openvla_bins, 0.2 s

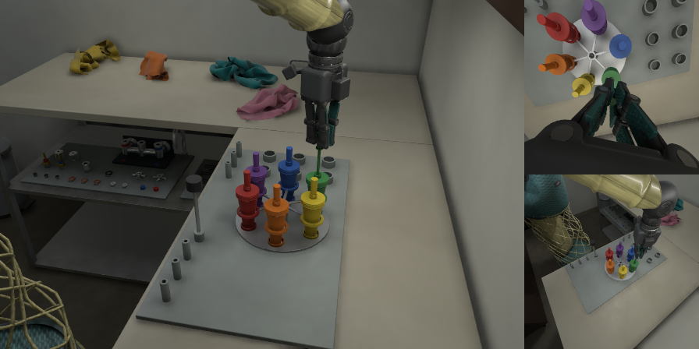R 118 -78 920, 1 85 52, 68 -39 62, 6. Camera 627, 0 -85 -53

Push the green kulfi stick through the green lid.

128 144 138 129 127 128 0
